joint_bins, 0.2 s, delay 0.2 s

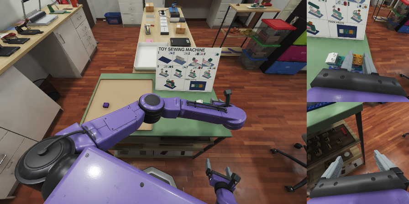R joints 130 135 -15 131 147 -44 -90, 336 -260 719, 82 0 -57, 0 -100 0, 94. L joints 76 -18 85 55 -7 98 64, 616 -147 907, 82 16 -55, 19 -98 0, 31. Torso joints 726. Base. Head 23 54. Camera 118 28 1433, 54 23 -81, 39 -92 0

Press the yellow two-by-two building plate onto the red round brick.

129 128 128 128 129 128 128 255 125 126 127 124 127 125 130 1 128 128 128 128 128 128
